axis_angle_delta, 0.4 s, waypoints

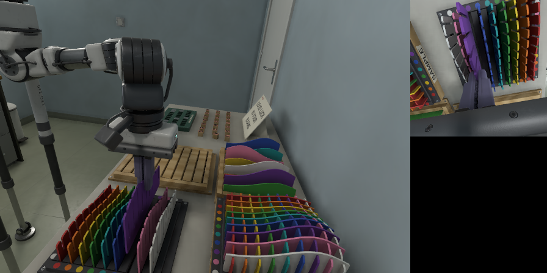R 764 -363 122, 0 1 -100, -100 1 0, 2. Base. Camera 885 -706 397, -4 90 -43, 99 9 10

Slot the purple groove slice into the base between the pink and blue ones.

position: -0.1 0.1 -3.8; rotation: -0.98 -0.19 0.07 0.2; gripper: 0.0
base: 0.0 0.0 0.0
